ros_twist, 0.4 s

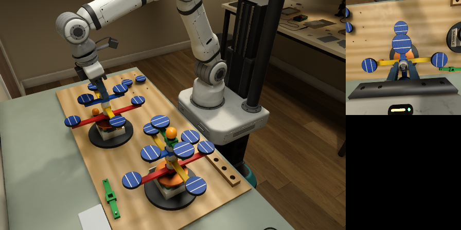R 549 70 1036, -21 0 -98, 0 100 0, 25. Camera 708 792 1508, -39 -67 -63, -87 50 0

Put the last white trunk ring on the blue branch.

twist: {linear: {x: 0.000, y: 0.000, z: -0.001}, angular: {x: 0.00, y: 0.00, z: 0.00}}
gripper: {position: 0.062}
